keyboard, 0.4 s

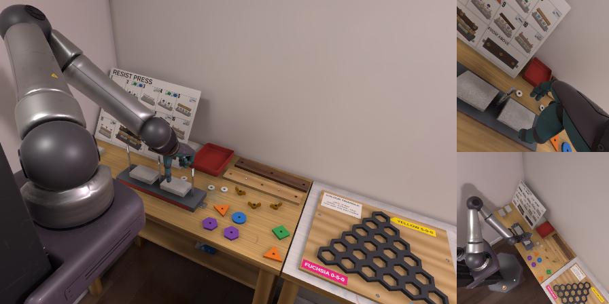R -118 597 756, 0 100 1, 41 -1 91, 70, tips 15 4 124, 24 89 126, 6 89 125, -10 41 61, -22 39 57. Base. Camera 700, 5 56 83, 100 -8 0

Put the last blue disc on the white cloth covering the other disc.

> d74 f6 s32 q6 ring 1 -2 4 little 1 0 1
